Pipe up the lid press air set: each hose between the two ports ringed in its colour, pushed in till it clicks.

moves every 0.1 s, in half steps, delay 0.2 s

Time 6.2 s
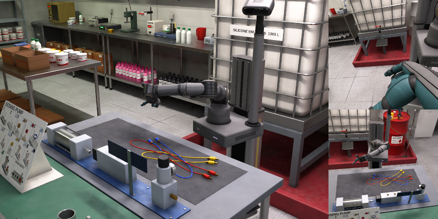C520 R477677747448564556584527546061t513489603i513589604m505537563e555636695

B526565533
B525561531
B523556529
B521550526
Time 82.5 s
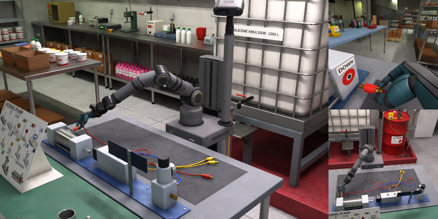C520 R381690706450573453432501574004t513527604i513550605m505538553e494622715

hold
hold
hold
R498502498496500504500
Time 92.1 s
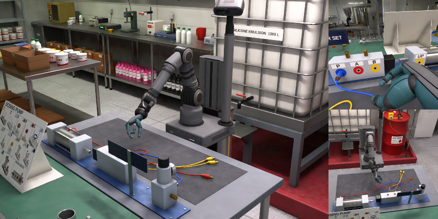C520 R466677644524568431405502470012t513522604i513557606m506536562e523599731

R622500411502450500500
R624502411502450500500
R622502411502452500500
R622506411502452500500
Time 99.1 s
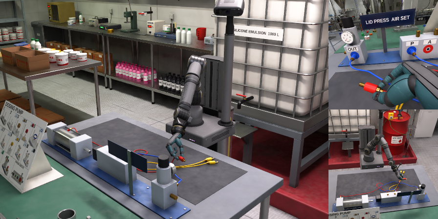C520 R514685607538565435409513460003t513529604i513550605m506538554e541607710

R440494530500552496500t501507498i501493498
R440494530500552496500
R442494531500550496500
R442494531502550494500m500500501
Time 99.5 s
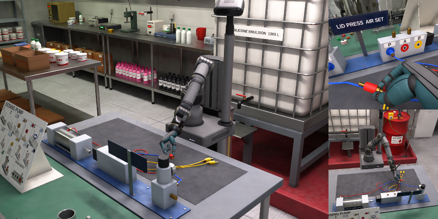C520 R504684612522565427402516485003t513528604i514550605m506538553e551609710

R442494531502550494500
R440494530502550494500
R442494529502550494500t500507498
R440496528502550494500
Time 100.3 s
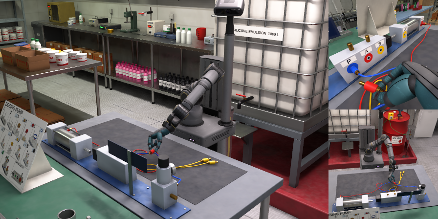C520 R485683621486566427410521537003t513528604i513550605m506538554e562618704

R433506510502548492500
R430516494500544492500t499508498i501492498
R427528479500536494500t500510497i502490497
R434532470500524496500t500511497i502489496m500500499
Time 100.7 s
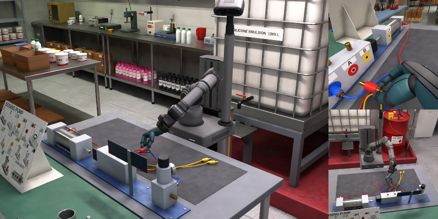C520 R475683624470569434423524559003t513528604i513550605m506538554e559623698

R448532469t500512496i502487495
R467520478t500514496i502486495
R483512489t501516494i503485494
Rt501511496i502490496
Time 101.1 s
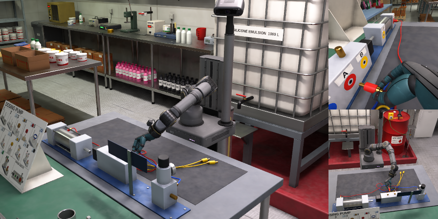C520 R465688620462570440435526571003t513528605i513550605m506538553e550631690

Rt500507498i501493498
hold
Rm500500501
R498498500
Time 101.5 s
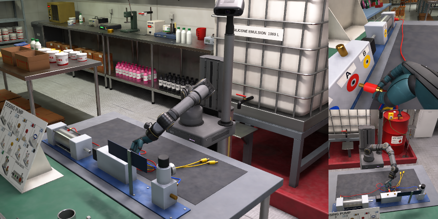C520 R463689619462570440435526571003t513529604i514550605m506538553e548633688

R494498498
R488498493498498502500
R485500489
R483500489
R485500489
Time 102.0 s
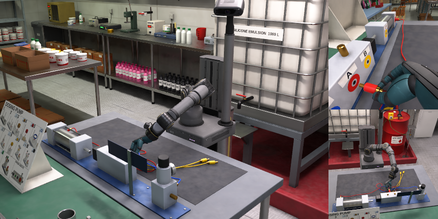C520 R462689618462570439435526571003t513528605i514550606m506538554e547634688

R487500491
R488500493
R492498494
R494498498
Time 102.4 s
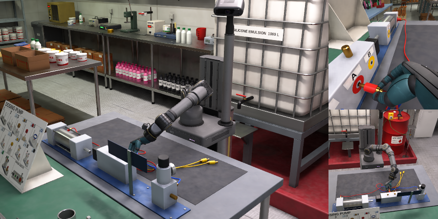C520 R460689616461569439434526571003t513528605i514550606m506538554e545635687

hold
R496498500
hold
Rt501508498
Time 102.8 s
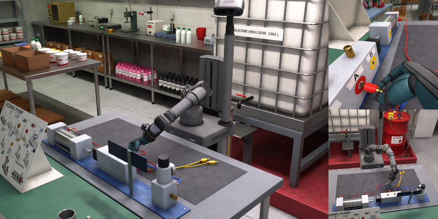C520 R460689615462569439434526571003t513528605i513550606m506538554e544636687

Rt501510497i501491497
Rt502514495i502487495
R492500496t503522492i504479491
R489500489498498500500t504529486i506472485
R487498485t504531484i506471483m500500499
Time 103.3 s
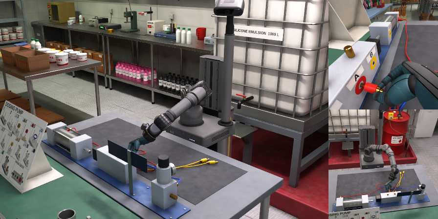C520 R459689615461569439434526571003t513529604i513550605m506538554e544636687

R485498481
R487498481i506470483
R487498481t504529485
R487500479
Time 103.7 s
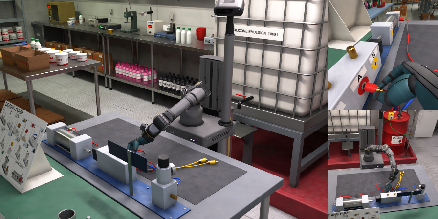C520 R458689614462569438434526570001t512530604i513550605m506538553e542637686

R487500477
R487500477
R491500485
R495500492
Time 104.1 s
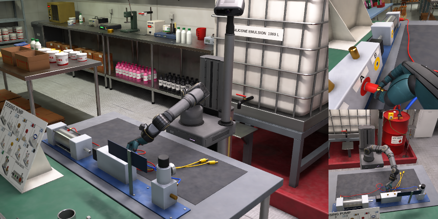C520 R458689613462569439434526571001t512531604i513551605m506538553e540638685

R500500498
R502500504
R504500506
R502500506
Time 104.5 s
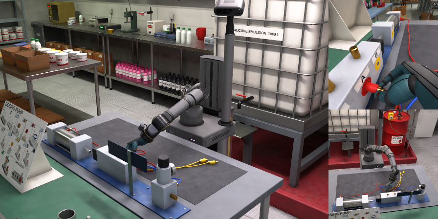C520 R457689613462569439434526571000t512531604i513551605m506538553e540638685

R502500506
hold
hold
hold
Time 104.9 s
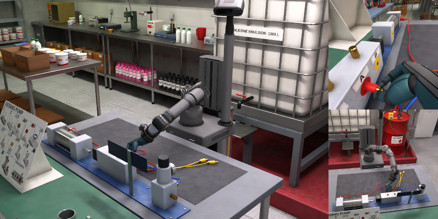C520 R458689613462569438434526570001t513531604i514550605m506538553e542637686

R500498502t502523490i504477489
R500496502t500508497i501492497
R505482508t500499500i500501500
R515466517500498500500t500499500i500501500
R525448524502488498500t500498500i500501500
R530442528504474494500t500497500i500501500
R533452524507462490500t500492500i500506500m500499503
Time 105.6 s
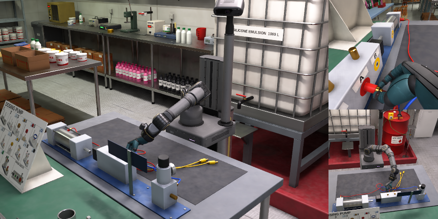C520 R458688614462569438433526570003t513530604i513553606m506538553e543635686

R533464520509454489500i500504500m500499506
R531476514509452489500m499498506
R531484510511450489500m499500505
R532486508511450491500m500500502
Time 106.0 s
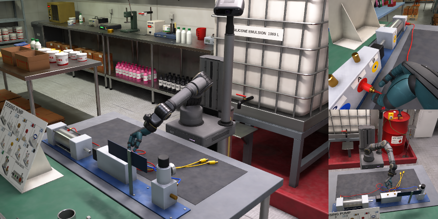C520 R464680617475571435424527559010t513524604i513556606m506537556e546624693

R534488506510450493500m500500502
R534490504508450493500m500500502
R536492502510450493500
R534494502510450495500
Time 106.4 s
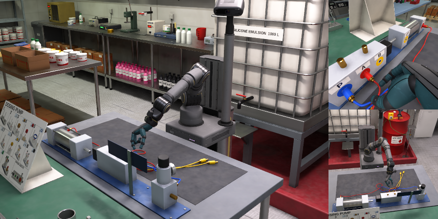C520 R470678619496576435412529538012t513522604i513557606m505536560e542615700

R536494502510448497500
R536494502508448496500
R538494500508448498500
R536494500506448498500
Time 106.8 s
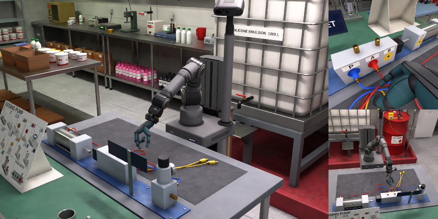C520 R476677619515579441406530516012t513521604i513557606m505536562e537609706

R538496500506448500500
R536498500506448502500
R538498498504448502500
R538498498504448502500
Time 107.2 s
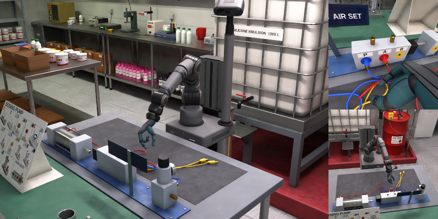C520 R482677619531581451405530490012t513521604i513557606m505536562e532606710

R538498498502448502500
R538498500500448502500
R540498500500448502500
R540500500498448502500
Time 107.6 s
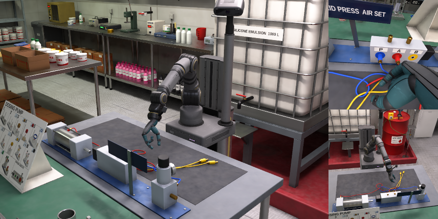C520 R489677619542583463411529465012t513521604i513557606m505536562e528605713

R540498498496448504500
R540498498494448502500
R540498498494448502500
R540498500492448500500
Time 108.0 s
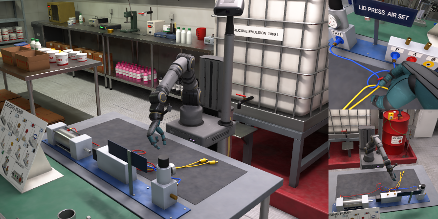C520 R496677620549583475423528442012t513521604i513557606m505536562e525605714

R538500500490446499500
R538500500490446497500
R538502498488446497500
R540500498488448495500
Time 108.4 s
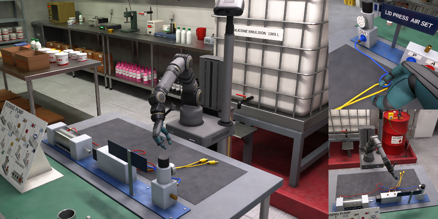C520 R502677620554583487442525422012t513521604i513557606m505536562e522605715

R540502498488448493500
R538502500489448491500
R538502500489448491500
R538504500489448489500
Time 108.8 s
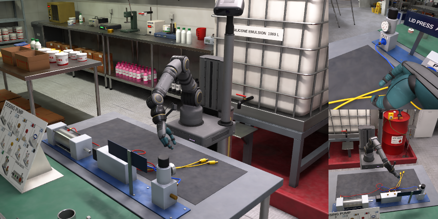C520 R509677620558582498467521408012t513521604i513557606m505536562e518608713

R538506498489448489500
R538508498489448487500
R538508498489448485500
R536510498491448485500
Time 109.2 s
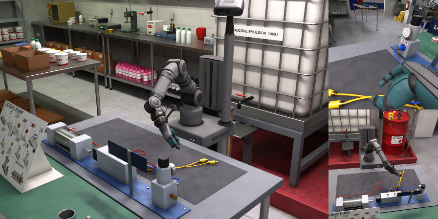C520 R515678620561579510495516401012t513521604i513557606m505536562e513612710

R536512498491448483500
R538518498493448484500
R540524500495450484500
R544530501495460486500
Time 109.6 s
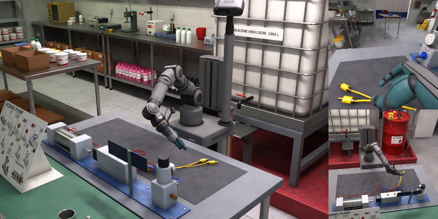C520 R521679620562575523524510403012t513521604i513557606m505536562e509619704

R544534501497472490500
R534526502498484494500
hold
hold
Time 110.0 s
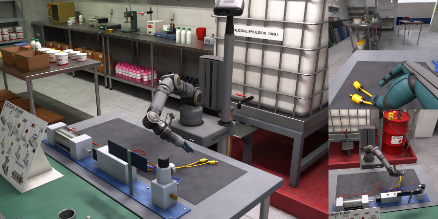C520 R528683620560571535546505411012t513521604i513557606m505536562e507628698

hold
hold
hold
hold
R476488495498508504500
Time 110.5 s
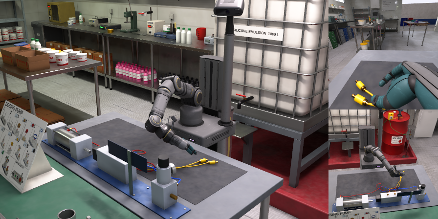C520 R530685620560571537549504413012t513521604i513557606m505536562e507630697

R453478489498518506500
R425470481495528512500
R409472478495536514500
R403486476493538516500
R403502476493540516500
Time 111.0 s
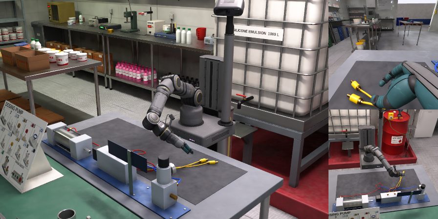C520 R525683619561573532543504410012t513521604i513557606m505536562e506628698

R415514479495534514500
R431518484495526510500
R455514489
hold
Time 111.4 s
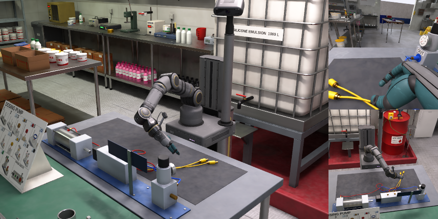C520 R511682614560578518524504403012t513521604i513557606m505536562e504627701

R490502499500502502500
hold
R500498502
hold
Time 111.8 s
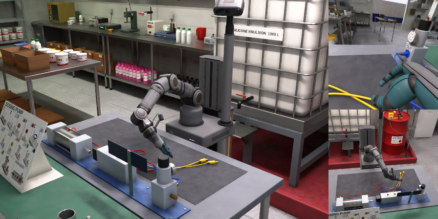C520 R505684613559580513517503402012t513521604i513557606m505536562e503628701

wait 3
R502498500
hold
hold
R510512503500498496500
